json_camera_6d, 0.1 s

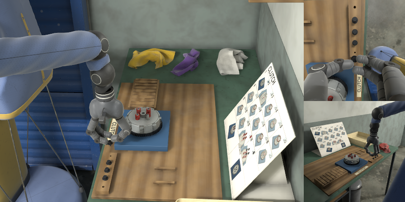R -141 135 1462, 4 83 56, -99 -5 14, 1, tips 0 -14 159, 15 14 161, -15 6 158. Base. Camera 1805, -3 -83 -56
{"arm": {"position": [-0.141, 0.135, 1.462], "rotation": [-0.147, 0.555, -0.819, -0.988, -0.051, 0.143], "gripper": 0.001, "thumb": [0.000, -0.014, 0.159], "index": [0.015, 0.014, 0.161], "middle": [-0.015, 0.006, 0.158]}, "base": [0.000, 0.000, 0.000]}

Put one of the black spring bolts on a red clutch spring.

{"arm": {"position": [-0.129, 0.106, 1.461], "rotation": [-0.514, 0.491, -0.703, -0.857, -0.259, 0.446], "gripper": 0.000, "thumb": [0.000, -0.009, 0.156], "index": [0.015, 0.007, 0.158], "middle": [-0.015, 0.006, 0.157]}, "base": [0.000, 0.000, 0.000]}
